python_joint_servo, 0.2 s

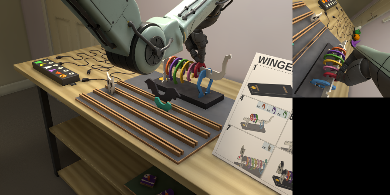R joints -25 34 78 26 -87 -76, 644 358 160, 31 -4 -95, -16 98 -9, 0, tips 19 50 149, 22 64 150, 8 52 88, -13 48 78. Torso joints 668. Base. Camera 108 -402 464, 36 82 -44, 91 -41 -1
arm.servo_j([-0.439, 0.587, 1.361, 0.461, -1.524, -1.332])
arm.gripper.move(0.000)
arm.move_thumb(0.019, 0.050, 0.149)
arm.move_index(0.022, 0.064, 0.150)
arm.move_middle(0.008, 0.052, 0.088)
arm.move_ring(-0.013, 0.048, 0.078)
torso.move(0.668)
base.move(0.000, 0.000, 0.000)

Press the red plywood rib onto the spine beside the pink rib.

arm.servo_j([-0.439, 0.577, 1.336, 0.462, -1.495, -1.347])
arm.move_thumb(0.022, 0.071, 0.141)
arm.move_index(0.025, 0.045, 0.143)
arm.move_middle(0.008, 0.052, 0.084)
arm.move_ring(-0.013, 0.048, 0.075)
